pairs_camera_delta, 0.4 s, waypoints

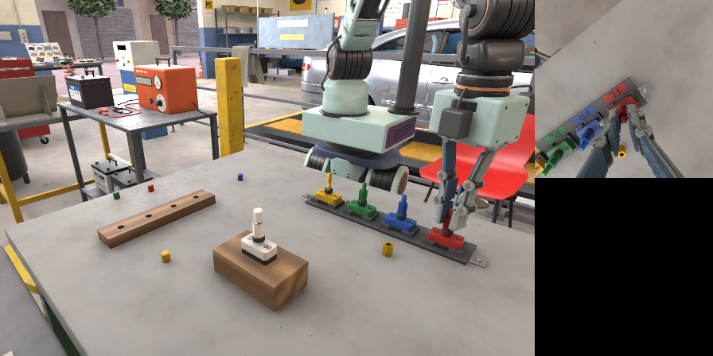R 284 55 515, 1 92 39, 45 35 -82, 13. Base. Camera 1201, -1 -92 -39

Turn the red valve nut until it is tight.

position x=+0 y=+1 z=+1 rotation rx=+0.4 ry=+49.2 rz=+20.9 grip=-13 | base forward=+0 left=+0 turn_left=+0.0
